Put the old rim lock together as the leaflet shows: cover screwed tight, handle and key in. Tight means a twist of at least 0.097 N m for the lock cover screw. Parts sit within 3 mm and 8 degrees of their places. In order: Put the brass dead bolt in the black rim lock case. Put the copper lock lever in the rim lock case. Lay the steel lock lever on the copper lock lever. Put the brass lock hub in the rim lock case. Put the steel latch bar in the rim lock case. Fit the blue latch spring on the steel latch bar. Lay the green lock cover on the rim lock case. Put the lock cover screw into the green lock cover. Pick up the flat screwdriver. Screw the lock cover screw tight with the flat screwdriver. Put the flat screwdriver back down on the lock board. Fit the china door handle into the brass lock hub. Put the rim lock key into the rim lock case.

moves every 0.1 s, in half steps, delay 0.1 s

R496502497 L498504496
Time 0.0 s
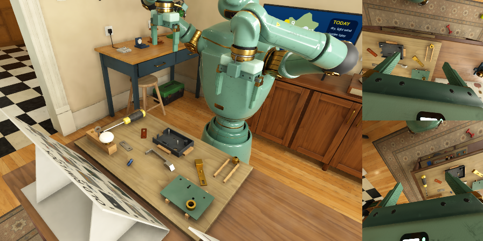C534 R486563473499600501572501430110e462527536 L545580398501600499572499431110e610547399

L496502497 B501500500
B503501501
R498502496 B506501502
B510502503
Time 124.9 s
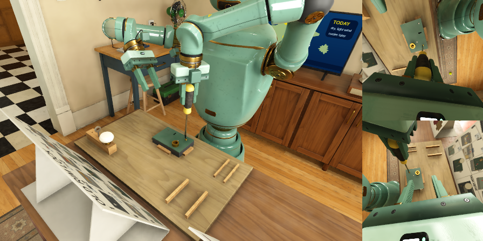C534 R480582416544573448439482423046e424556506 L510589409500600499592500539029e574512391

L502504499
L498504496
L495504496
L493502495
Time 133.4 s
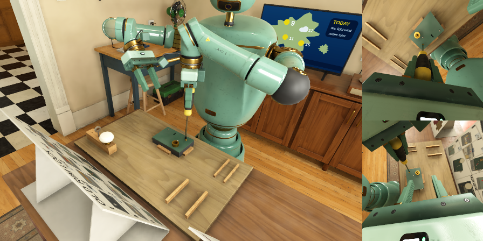C534 R480582415544573448439482423046e424556506 L510590409501600498530501596029e567558371

L496504500503606501500e503492501
L496504500504604498500
L496504500504584498500
L496504500502560499500
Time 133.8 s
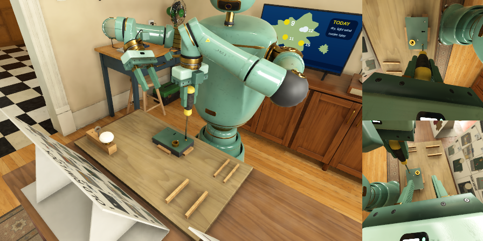C534 R480581416544573448439482423046e424555506 L510590409500600498583501555029e566560371

L497504499503532501500
L497504499503510501500
hold
L495504498502500499500
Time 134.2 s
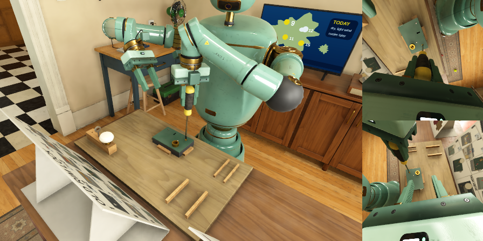C534 R480582416544573448439482423046e424555506 L510590409500600498596501529029e565563372

hold
L497504499502498499500
L497502499503488501500
L497498499503478501500
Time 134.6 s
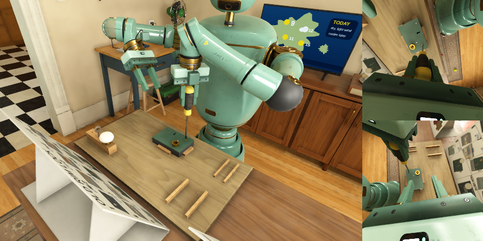C534 R480582416544573448439482423046e424555506 L510590409500600498596500529029e565563372

L497494499502482499500
L497492499500488500500
L496494497500472500500
L496496497500446500500
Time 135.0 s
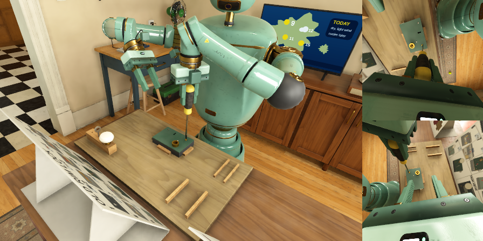C534 R480582416544573448439482423046e424555506 L510589409500600499591500541029e566561372

L496498497500420500500
L496500497498402501500e519442501
L497500499501394502500
L499500498501392502500
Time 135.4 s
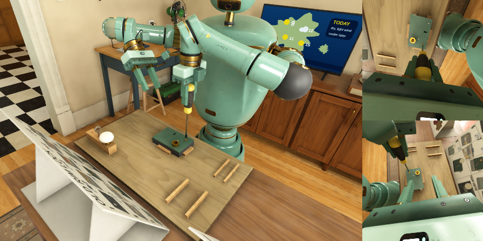C534 R480582416544573448439482423046e424555506 L510589409501600499547500588029e568551372

L498500496500392500500
L497502499500394500500
L496502500500392500500
L497500499498394501500
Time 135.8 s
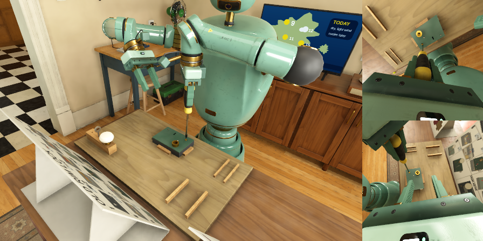C534 R480582416544573448439482423046e424555506 L510589409501600500468500595029e571541373

L496500497498394501500
L497500499500392500500
L497500499500390500500
L497500499500392500500
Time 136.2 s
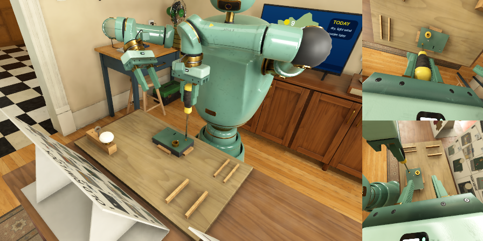C534 R480582416544573448439482423046e424555506 L510589409501600500409501541029e573531377

L496500500501394502500
L495502498501392502500
L496502497500394500500e516432543
L496500497500392500500
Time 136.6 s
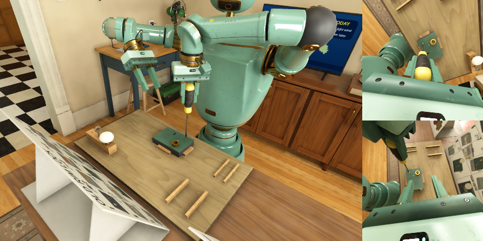C534 R480582415544573448439482423046e424556506 L510589409500600500408500462029e574521383

L495500498500392500500e516450534
L497500499500394500500e515470519
L496500497500394500500e516478512
L496502497500394500500e517480511
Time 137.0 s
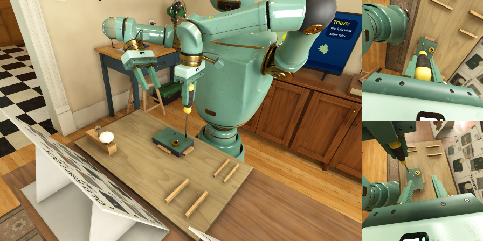C534 R480582416544573448439482423046e424555506 L510588409500600499464499407029e574517386

L496502497503394501500e517482511
L496502497501392502500e517480511
L496500497500392500500e515482510
L496500497500392500500e515482510
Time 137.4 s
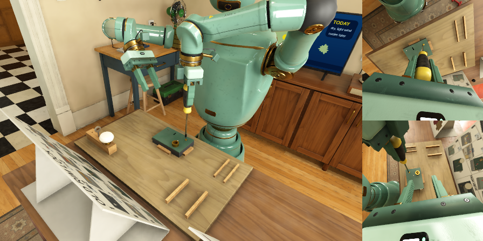C534 R480582415544573448439482423046e424556506 L510589409500600499534499406029e574517386

L496502497500392500500e516482509
L496502497501394502500e517480511
L496504497501394502500e517480511
L496504497500394500500
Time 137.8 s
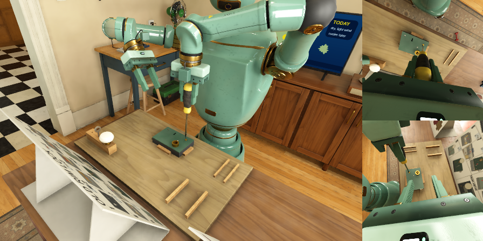C534 R480582416544573448439482423046e424555506 L510589409500600499595500469029e574517386

L496504497500410500500e514456535
L497504499500430500500e518466525
L499504498501452502500e518480513
L498502496501472502500
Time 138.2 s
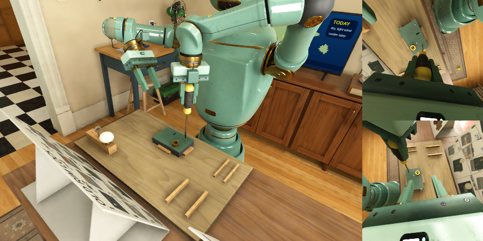C534 R480581416544573447439482423046e424555506 L510589409500600499595500531029e574514389

L496502497500486500500
hold
hold
hold
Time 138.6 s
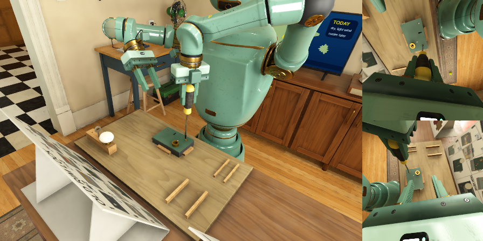C534 R480582416544573448439482423046e424555506 L510589409500600499592500539029e573513389

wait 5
L499504498
L501504497
L499504498
L497504499
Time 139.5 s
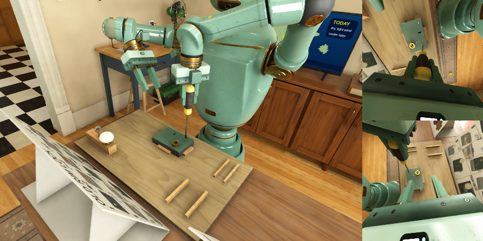C534 R480582416544573448439482423046e424555506 L510590409500600499592500539029e574513389

L496504497
L493504495
L490504494
L490504494
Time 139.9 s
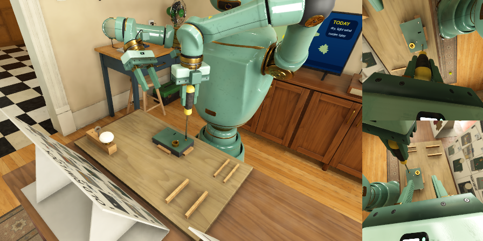C534 R480582416544573448439482423046e424555506 L510590409501600499592499539029e573514389

L493504495
L495504496499500503500
L499506498
hold
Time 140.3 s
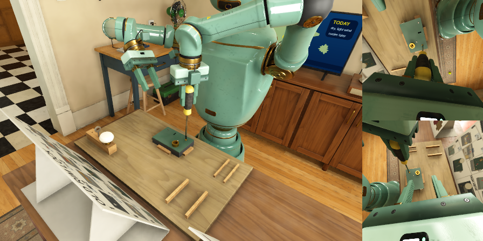C534 R480582416544573448439482423046e424555506 L510590409501600500592499539029e573514389

L497506499
hold
hold
L499504498
L499500498
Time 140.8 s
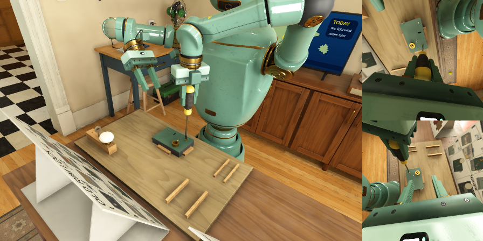C534 R480582416544573448439482423046e424556506 L510590409501600499592500539029e574514389

hold
L496502497
L494504497
L493504495
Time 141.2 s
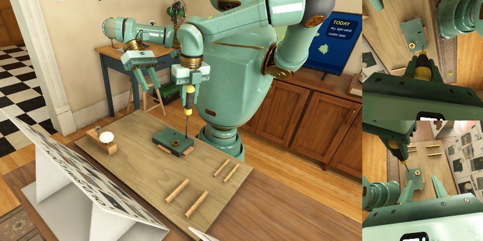C534 R480582416544573448439482423046e424555506 L510590409500600499592500539029e573514389

L490504494500498500500
L487504493
L490504494499500503500
L494504497497504504500
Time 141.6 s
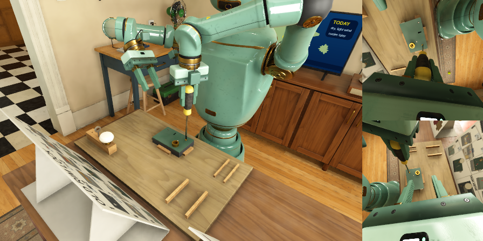C534 R480582416544573447439482423046e424555506 L509590408502600500592498540029e572514389

L499504498
L502506499499500503500
hold
L497504499
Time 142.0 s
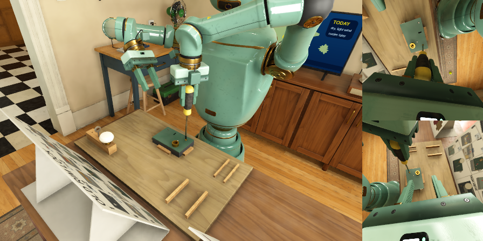C534 R480582416544573448439482423046e424556506 L510590409501600499592500539029e573514389

hold
L497502499
L497502499501502502500
L496502497500522500500
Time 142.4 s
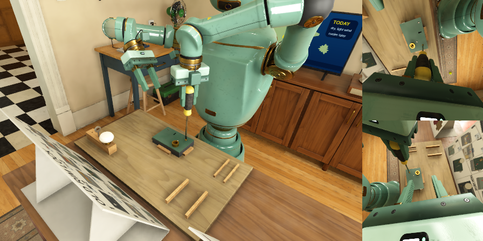C534 R480582416544573448439482423046e424555506 L510591409501600499592500539029e573514389

L495504498502546499500
L495504498502574499500
L496504500500596500500
L497504499501606502500
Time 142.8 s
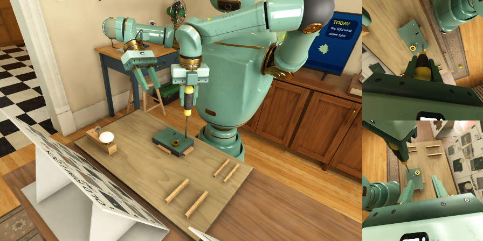C534 R480582416544573448439482423046e424555506 L510590409501600498600499498029e573520384

L497504499503606501500
L495504498503606501500
L495504498503606501500
L496504500503606501500
